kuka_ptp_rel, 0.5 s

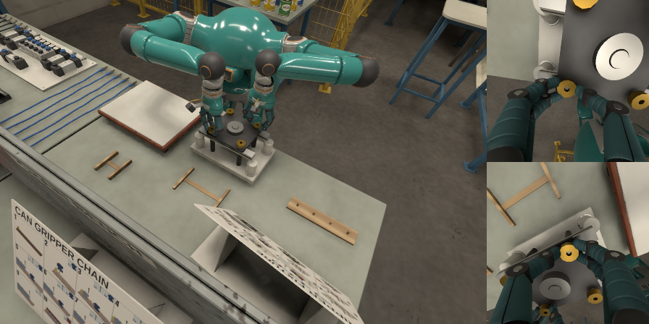R joints 125 36 -74 85 -76 96 29, 483 29 153, 0 -1 -100, -66 -75 1, 18, tips 0 -18 145, 12 15 147, -12 19 147. L joints 120 75 -73 121 -69 93 -26, 407 170 153, 0 0 -100, -18 -98 0, 18, tips 0 18 145, 12 -19 147, -12 -15 146. Torso joints 409. Base. Camera 1064 241 765, -61 -9 -79, -26 96 8

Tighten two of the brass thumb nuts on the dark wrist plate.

R: PTP_REL {A1 0.94, A2 0.19, A3 -1.39, A4 0.09, A5 0.74, A6 -0.64, A7 17.83}
R: GRIP(3.7)
L: PTP_REL {A1 -1.33, A2 -0.18, A3 1.62, A4 -0.13, A5 -0.04, A6 0.74, A7 -11.21}
L: GRIP(3.0)
L: SET_thumb({thumb_x 0.0, thumb_y 1.1, thumb_z 0.9})
L: SET_middle({middle_x 0.0, middle_y -1.1, middle_z 1.0})
